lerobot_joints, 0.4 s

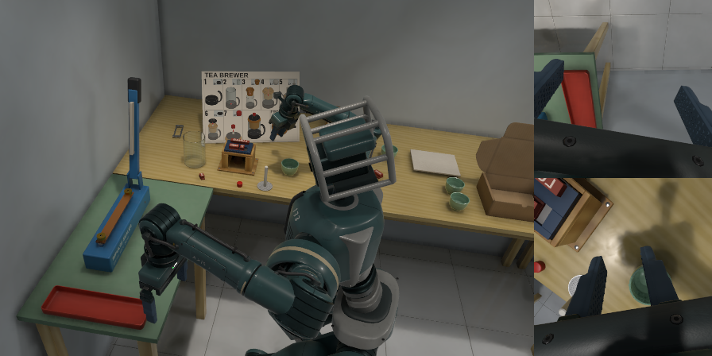R joints 137 95 -115 112 -98 98 40, 379 -494 919, 29 -13 -95, -42 -91 0, 35. L joints 22 134 -5 103 135 -99 7, 284 435 1075, 0 0 -100, 0 100 0, 110. Torso joints 243. Base. Camera -98 962 1897, 26 -75 -61, -92 -37 7
{"right_j1.pos": 137.0, "right_j2.pos": 95.3, "right_j3.pos": -115.1, "right_j4.pos": 112.5, "right_j5.pos": -97.7, "right_j6.pos": 97.7, "right_j7.pos": 40.4, "right_grip.pos": 32, "left_j1.pos": 21.5, "left_j2.pos": 133.7, "left_j3.pos": -4.7, "left_j4.pos": 103.4, "left_j5.pos": 134.9, "left_j6.pos": -98.9, "left_j7.pos": 6.5, "left_grip.pos": 100, "t1.pos": 242.8, "forward.pos": 0.0, "left.pos": 0.0, "turn_left.pos": 0.0}

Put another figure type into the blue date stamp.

{"right_j1.pos": 133.2, "right_j2.pos": 107.0, "right_j3.pos": -102.5, "right_j4.pos": 120.2, "right_j5.pos": -104.2, "right_j6.pos": 114.3, "right_j7.pos": 62.5, "right_grip.pos": 32, "left_j1.pos": 21.6, "left_j2.pos": 133.6, "left_j3.pos": -4.8, "left_j4.pos": 103.5, "left_j5.pos": 134.8, "left_j6.pos": -98.8, "left_j7.pos": 6.6, "left_grip.pos": 100, "t1.pos": 243.6, "forward.pos": 0.1, "left.pos": -0.1, "turn_left.pos": 0.0}
